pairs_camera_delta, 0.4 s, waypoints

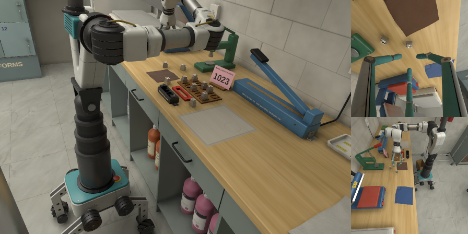R -52 -400 1374, -8 58 81, -86 -45 23, 47, tips 0 -31 198, 25 15 198, -25 15 198. Base. Camera 1424, 8 -83 -55

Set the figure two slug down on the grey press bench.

position x=-7 y=+55 z=+52 rotation rx=+0.0 ry=+0.1 rz=+0.0 grip=+5 thumb thumb_x=+0 thumb_y=-1 thumb_z=+1 index index_x=+3 index_y=+2 index_z=+1 middle middle_x=-3 middle_y=+2 middle_z=+1
